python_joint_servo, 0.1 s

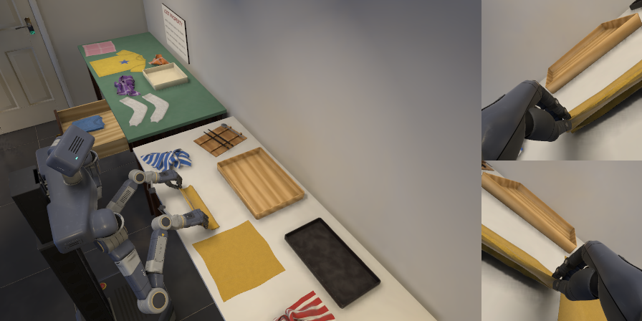R joints 68 42 -100 128 -3 -71 52, 470 -147 866, 41 2 -91, 91 4 41, 0, tips 15 41 125, 23 52 126, 4 51 125, -12 47 122, -28 49 109. L joints -95 37 99 128 -11 -60 -31, 468 133 865, 42 -2 -91, -91 5 -42, 0, tips 16 -39 125, 21 -52 126, 5 -47 125, -13 -47 122, -28 -49 109. Torso joints 486. Base. Camera 112 -1120 2159, 38 65 -66, 87 -50 0
right.servo_j([1.181, 0.739, -1.754, 2.233, -0.052, -1.245, 0.911])
right.gripper.move(0.000)
right.move_thumb(0.015, 0.041, 0.125)
right.move_index(0.023, 0.052, 0.126)
right.move_middle(0.004, 0.051, 0.125)
right.move_ring(-0.012, 0.047, 0.122)
right.move_little(-0.028, 0.049, 0.109)
left.servo_j([-1.658, 0.649, 1.735, 2.230, -0.192, -1.039, -0.542])
left.gripper.move(0.000)
left.move_thumb(0.016, -0.039, 0.125)
left.move_index(0.021, -0.052, 0.126)
left.move_middle(0.005, -0.047, 0.125)
left.move_ring(-0.013, -0.047, 0.122)
left.move_little(-0.028, -0.049, 0.109)
torso.move(0.486)
base.move(0.000, 0.000, 0.000)

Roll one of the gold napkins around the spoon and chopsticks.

right.servo_j([1.217, 0.731, -1.798, 2.238, -0.080, -1.225, 0.920])
right.move_thumb(0.020, 0.078, 0.105)
right.move_index(0.018, 0.030, 0.115)
right.move_middle(0.005, 0.041, 0.120)
right.move_little(-0.028, 0.050, 0.109)
left.servo_j([-1.704, 0.641, 1.782, 2.238, -0.173, -1.017, -0.542])
left.move_thumb(0.020, -0.076, 0.105)
left.move_index(0.019, -0.029, 0.115)
left.move_middle(0.005, -0.039, 0.120)
left.move_ring(-0.013, -0.046, 0.122)
